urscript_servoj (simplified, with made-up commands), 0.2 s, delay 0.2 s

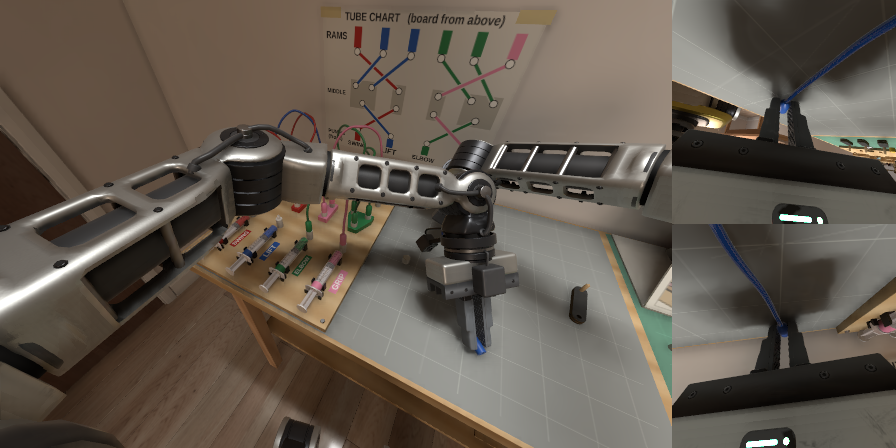R joints 94 21 -114 72 -120 50 -109, 665 -127 16, 65 -2 -76, 3 100 0, 12. L joints 86 -5 -100 70 -50 76 91, 309 -148 16, -59 -26 -77, 40 -92 0, 12. Torso joints 299. Base. Head 13 43. Camera 120 18 378, 71 16 -68, 22 -98 0
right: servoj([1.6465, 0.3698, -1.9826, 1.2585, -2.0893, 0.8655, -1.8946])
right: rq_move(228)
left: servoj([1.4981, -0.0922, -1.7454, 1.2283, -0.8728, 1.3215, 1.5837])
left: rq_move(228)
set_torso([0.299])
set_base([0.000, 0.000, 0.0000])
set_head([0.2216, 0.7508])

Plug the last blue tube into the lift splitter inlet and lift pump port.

right: servoj([1.6594, 0.3816, -1.9659, 1.2708, -2.0682, 0.8831, -1.8707])
right: rq_move(255)
left: servoj([1.5196, -0.0678, -1.7323, 1.2708, -0.8792, 1.3137, 1.5775])
left: rq_move(255)
set_base([0.000, 0.000, -0.0005])
